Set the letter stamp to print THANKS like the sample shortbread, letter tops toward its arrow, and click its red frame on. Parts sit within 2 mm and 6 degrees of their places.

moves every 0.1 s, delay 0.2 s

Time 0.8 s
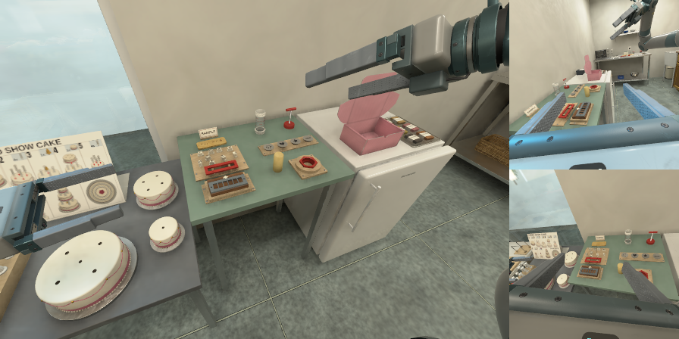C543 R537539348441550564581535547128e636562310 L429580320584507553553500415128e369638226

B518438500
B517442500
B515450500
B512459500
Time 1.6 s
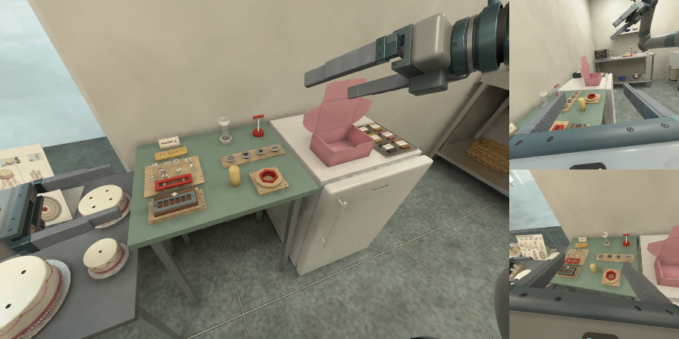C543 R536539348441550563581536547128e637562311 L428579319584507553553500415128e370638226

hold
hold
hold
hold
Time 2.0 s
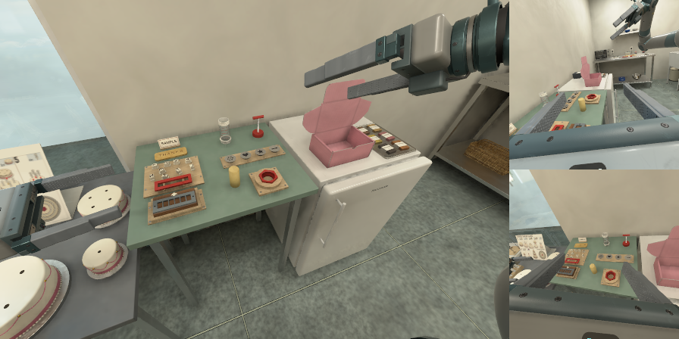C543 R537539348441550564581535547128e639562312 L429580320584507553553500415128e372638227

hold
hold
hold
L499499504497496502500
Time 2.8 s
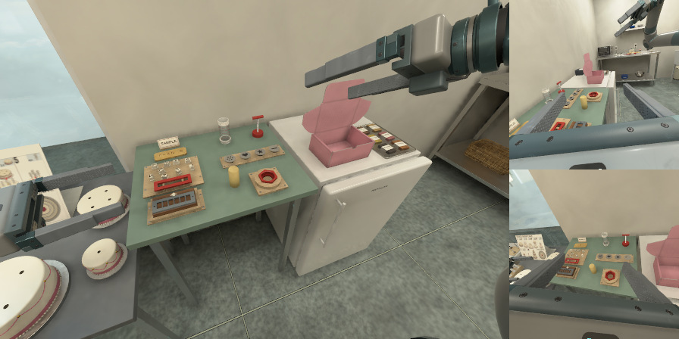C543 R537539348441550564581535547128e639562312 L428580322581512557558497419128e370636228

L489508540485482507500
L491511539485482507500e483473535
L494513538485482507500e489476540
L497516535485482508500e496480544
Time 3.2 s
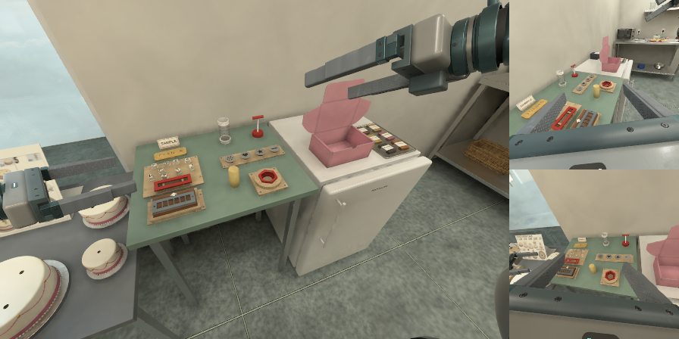C543 R537539348441550564581535547128e639562312 L425582335567528568573489432128e361627234

L500518533485482508500
L503522528485483507500
L506524524485483507500
L507527519485483507500
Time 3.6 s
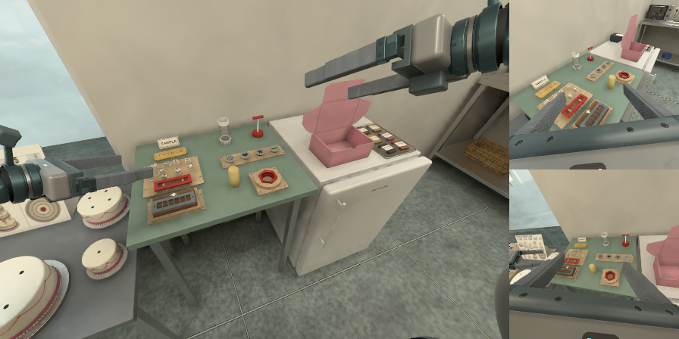C543 R537539348441550564581535547128e639562312 L424588347550546574586486451128e358619248

L508529515485482508500
L508532511485482508500
L507534509485483507500
L505537513485483507500e518491536
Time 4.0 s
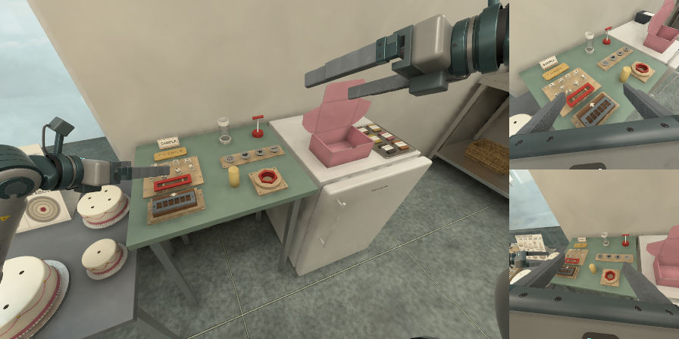C543 R537539348441550564581535547128e639562312 L427598354530562572595486472128e363616263

L502539519484483507500e511482535
L499540523484483507500e507474535
L498539523485483507500e507472534
L498533518487485506500e509474531
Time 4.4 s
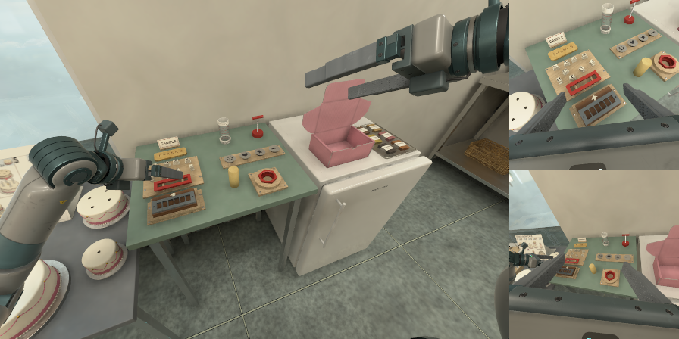C543 R537539348441550564581535547128e639562312 L428610359511576564599491494128e369614275

L498525513489487506500e508476527
L499515507493491504500e506484518
hold
L500501500499499500500
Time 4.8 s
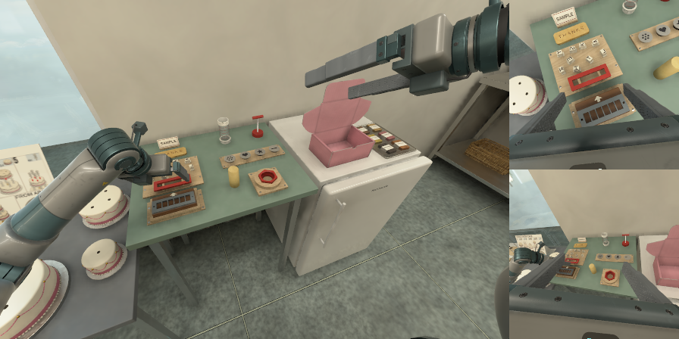C543 R537539348441550564581535547128e639562312 L428621366495586551599499512128e371605286

hold
hold
hold
hold
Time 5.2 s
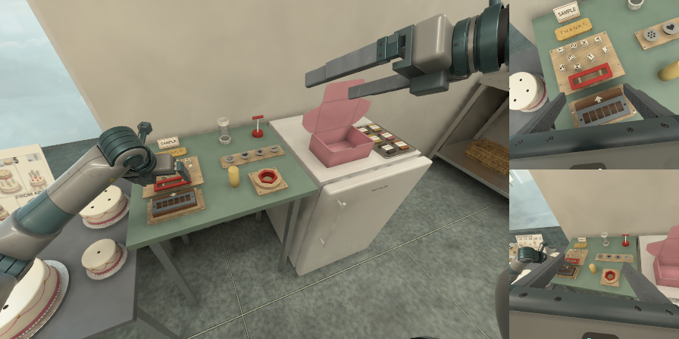C543 R537539348441550564581535547128e639562312 L428622366493586550599500514128e372603288

hold
L499499498
hold
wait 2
L492499505500498500482e496492501
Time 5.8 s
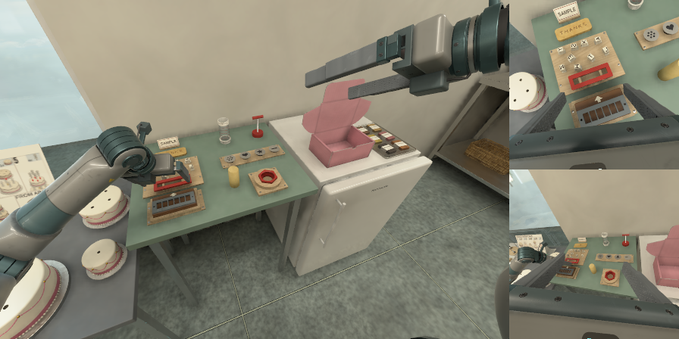C543 R537539348441550563581535547128e639562312 L427622366493586550599500514128e372603288

L484499513500495500460e490484501
L471499524501493500460e489482501
L462500531501492500460
L456503536502491500460
L455508538502491500470
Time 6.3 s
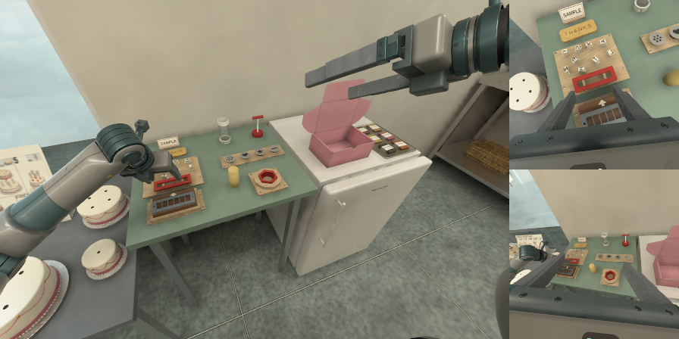C543 R537539348441550564581535547128e639562312 L423622370491586549598500518083e369599288

L456517537502491501500
L459524533502491501500
L466527527502491501500
L475525520502493501500
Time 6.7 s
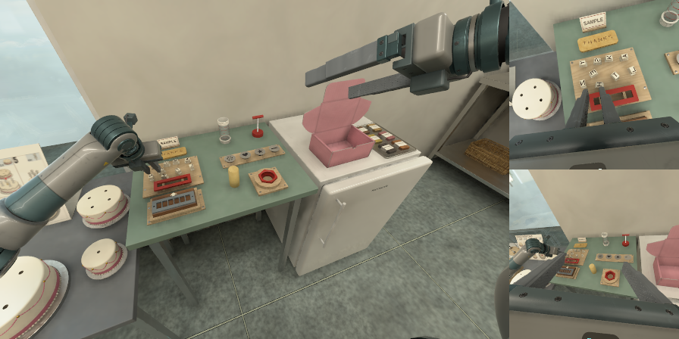C543 R537539348441550564581535547128e639562312 L409625383486586549596500528023e368597288

L485516511
L493508504501498500500
L498501500
hold
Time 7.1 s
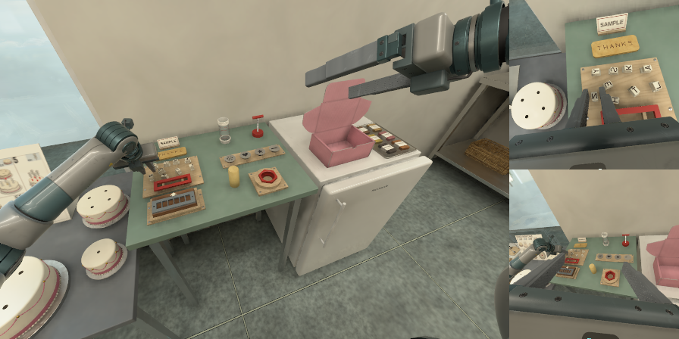C543 R537539348441550564581535547128e639562311 L399633391481585549593500536023e369599288

L500499499
hold
L500503499
L501510499
L501515499
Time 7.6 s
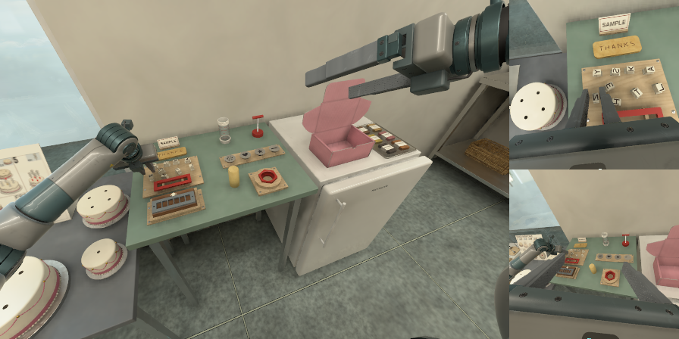C543 R537539348441550564581535547128e639562312 L399634391481585549593500537023e369599288

L501514499
L500509499
L500504499
L500502499
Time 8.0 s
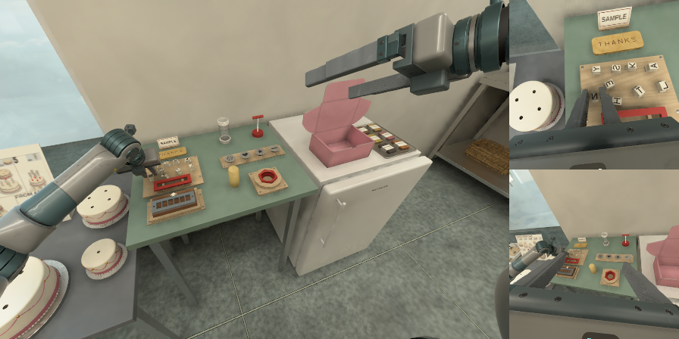C543 R537539348441550563581535547128e639562312 L399638391481585549593500537023e370601287

hold
hold
L499499499500500501489
hold
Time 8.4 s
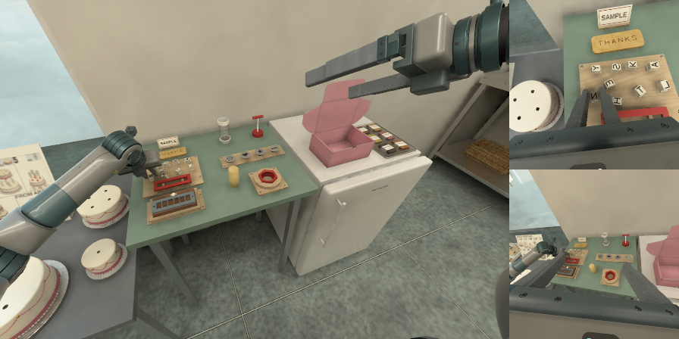C543 R537539348441550563581535547128e639562312 L399639391481585549593500537023e370602287

hold
L500499499
L500497499
L500486499
L501475498
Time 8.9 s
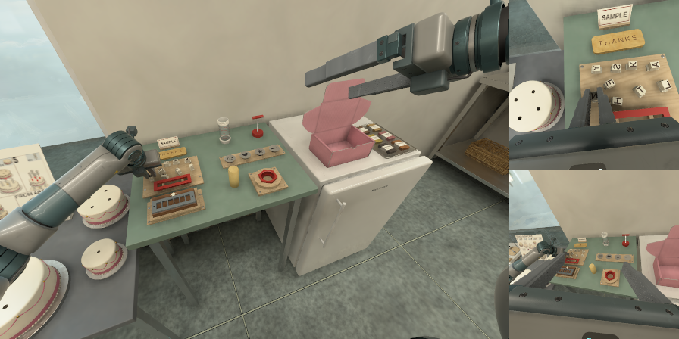C543 R537539348441550563581535547128e639562312 L399639391480585549593501537014e370602287

L506469492
L513470484
L524473472500501499500
L531474464
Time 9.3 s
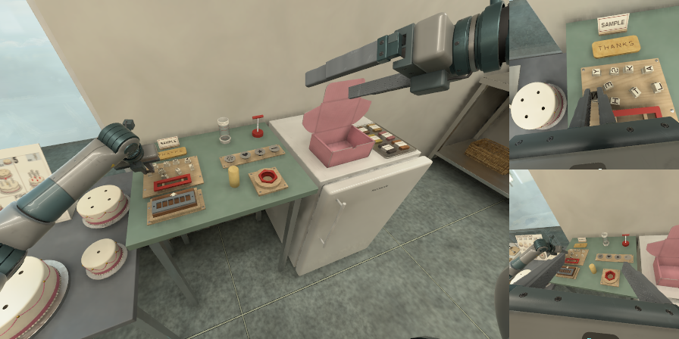C543 R537539348441550563581535547128e639562312 L400632390480585549593501537014e370599288

L536480458e494489500
L538487456500501500500e492483501
L539494455e490474503
L538498455e493476505
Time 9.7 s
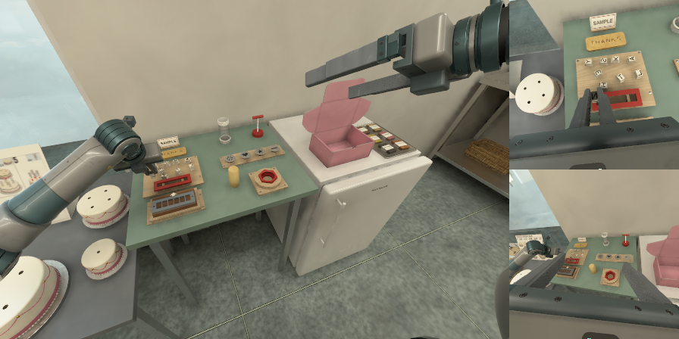C543 R537539348441550563581535547128e639562312 L410624379481585550593500536014e368598288

L537501456e495477507
L534503460499501500500e498478509
L528504467e499480509
L520505475e501488507
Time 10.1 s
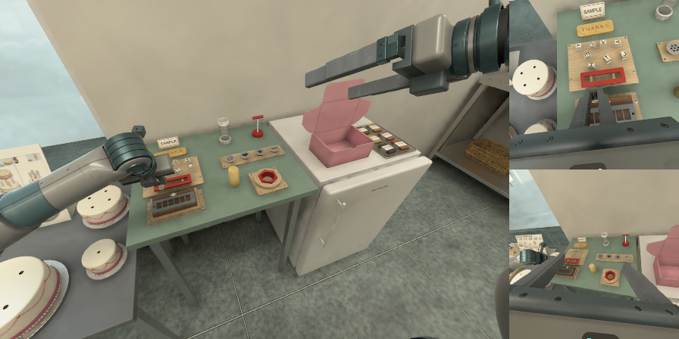C543 R537539348441550564581535547128e639562312 L423624364481584550593500536014e365590289

L512508484
L506510491
L502508496
hold
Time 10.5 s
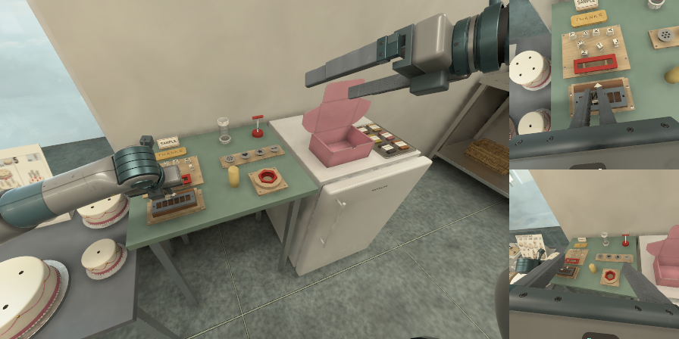C543 R537539348441550564581535547128e639562312 L430626357481584550594501535014e365585291

hold
hold
L499504500
L499508500500501499500
L499511499
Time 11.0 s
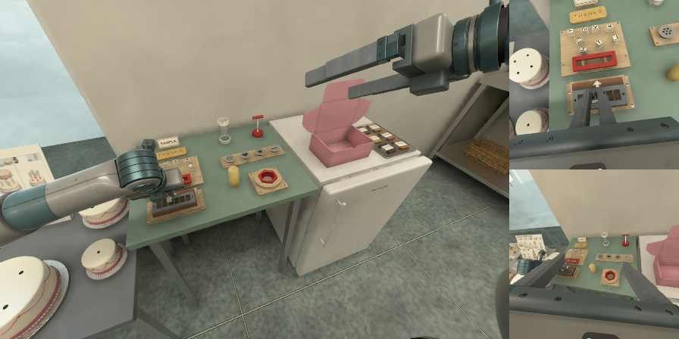C543 R537539348441550563581535547128e639562312 L430627356481585550594501535014e366586291

L499509499
L500507499
L500505499
L500505499
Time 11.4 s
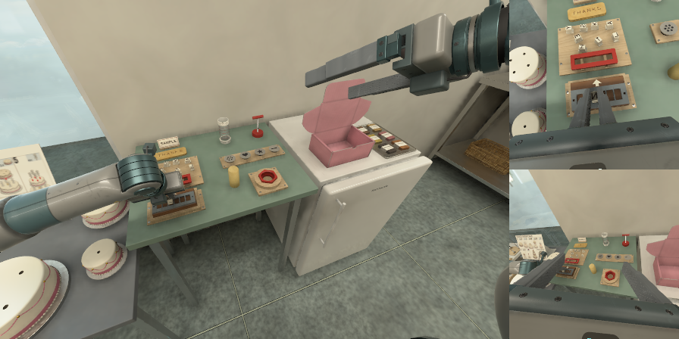C543 R537539348441550563581535547128e639562312 L430631356482585550594500534014e365588290

L499505499
hold
hold
hold
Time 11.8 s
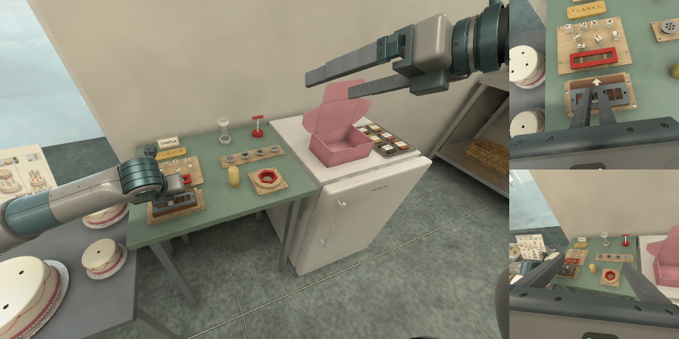C543 R537539348441550564581535547128e639562312 L430633356482585550594500534014e365589290

hold
L500499499500500500508
hold
hold
hold
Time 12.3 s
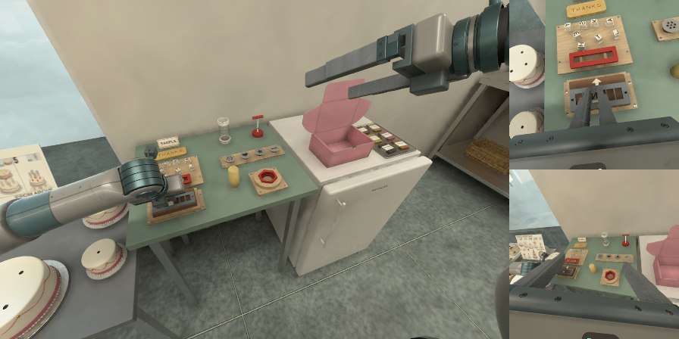C543 R537539348441550563581535547128e639562312 L430633356482585550594500534019e365589289

L499498499
L499492499
L499485500
L498482509499501500500
L495483520498502500500
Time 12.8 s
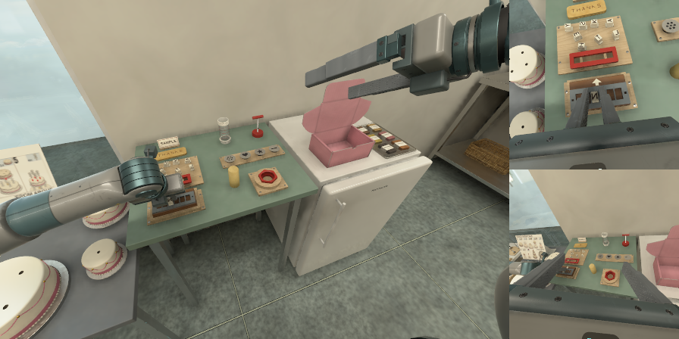C543 R537539348441550563581535547128e639562312 L430632356482585550594500534022e365589289

L491489536497502499500
L488493548497503499500
L487497555497503498500e510488514
L486498558497504499503
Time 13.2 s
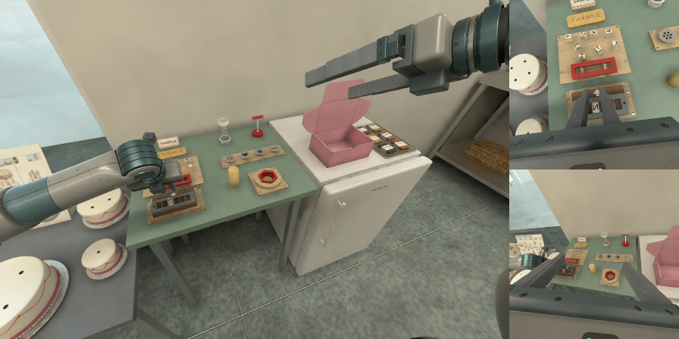C543 R537539348441550564581535547128e639562312 L428627364483586548595500533022e366585292

L486499559497504499500
L486501559497504499500
L486504560497504499500
L486508559497503499500
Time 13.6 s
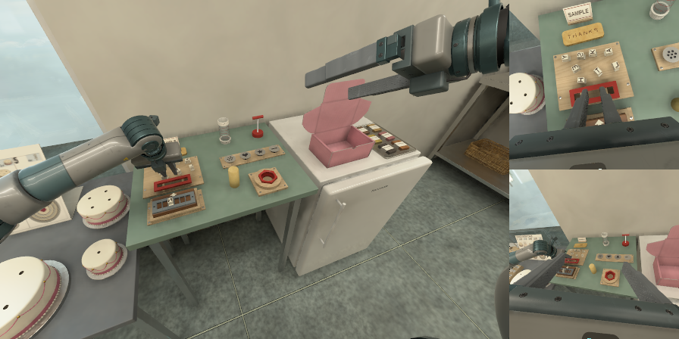C543 R537539348441550564581535547128e639562311 L424627384486589544596501528025e370582297

L486512557497503499500
L487514552498503499500
L490514542498503499500
L492512531499503499500
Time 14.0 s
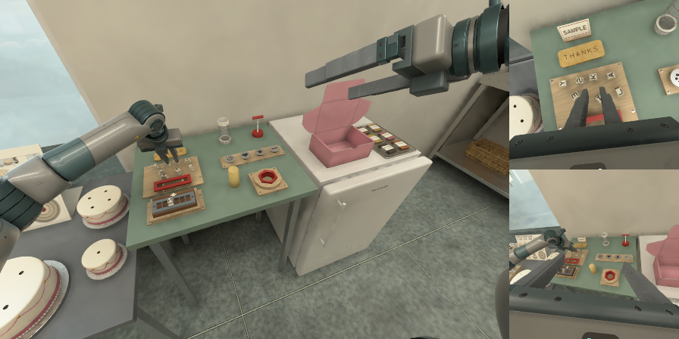C543 R537539348441550564581535547128e639562311 L419630404489591540597501525025e379579304

L495507518
L497503508500501500500
hold
hold
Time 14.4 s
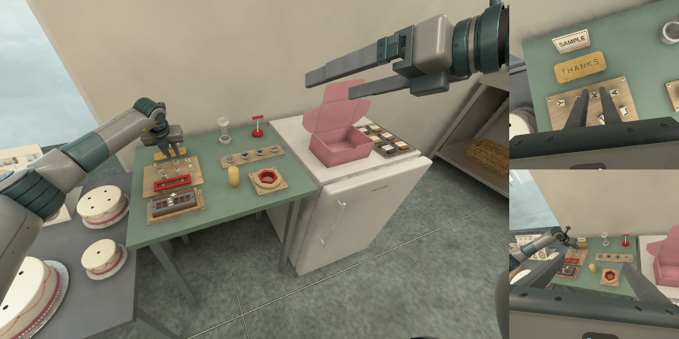C543 R537539348441550564581535547128e639562311 L416635414491592538598500522025e387579310

hold
L500507499
L500514499
L500516499
L499512499
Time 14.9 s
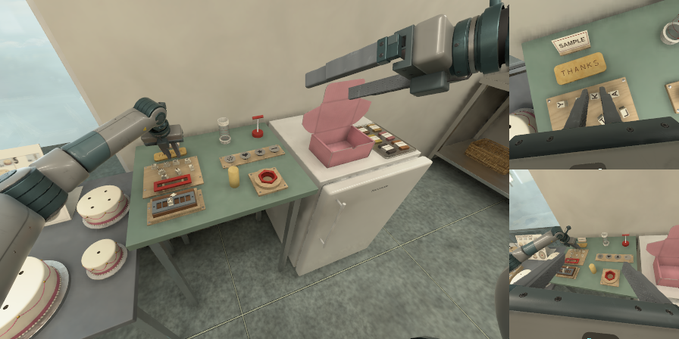C543 R537539348441550564581535547128e639562311 L417635414491592538598500522025e388579311

L499507499
hold
hold
hold
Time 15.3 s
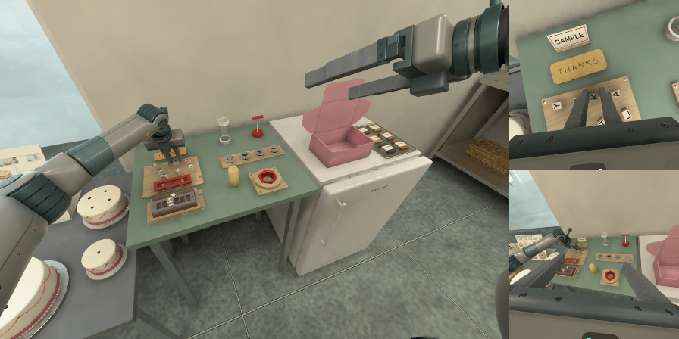C543 R537539348441550563581535547128e639562311 L417640414491592538598500522025e389581310

L500499498500501500489
hold
hold
hold
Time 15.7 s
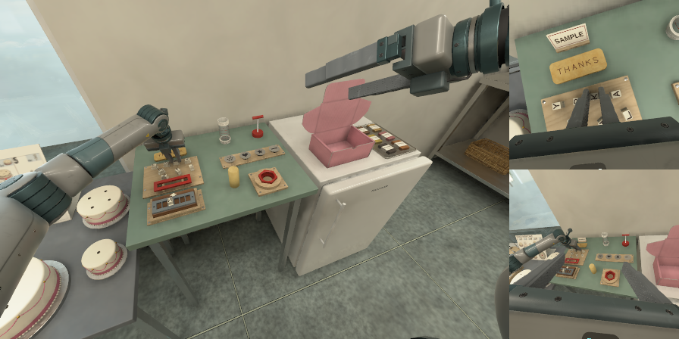C543 R537539348441550563581535547128e639562311 L417640414491592538598500522018e389581310

L499492499
L499480499
L499473496500496499500
L499475491500491499500
L500479484500485500500
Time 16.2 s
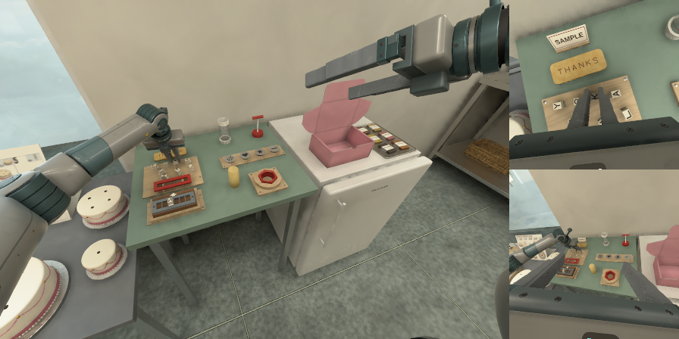C543 R537539348441550563581535547128e639562311 L417638414491592538598500521018e388580310

L501480477500481500500
L502481472500478500500
L502482469500477500500
L502486468500476500500
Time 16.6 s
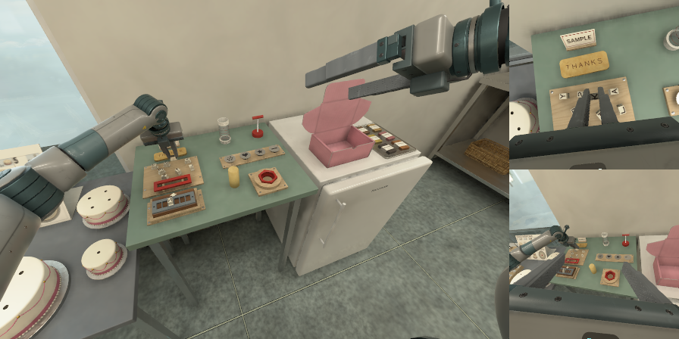C543 R537539348441550563581535547128e639562311 L417631410487592537594500535018e386577310

L502489468500476500500
L503492468499476500500
L503495468499477500500
L504497468499477500500e504502502
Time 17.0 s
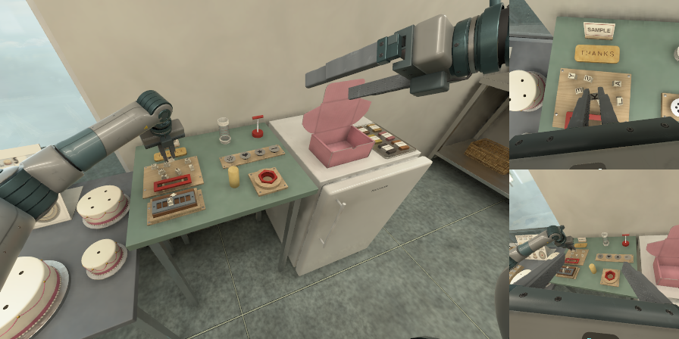C543 R537539348441550563581535547128e639562311 L418625400477592533581499559018e385577309

L503499467500477500500e501496502
L503499467500477500500e499490502
L503499467500476500500e499488502
L503499467499476500500e501488503
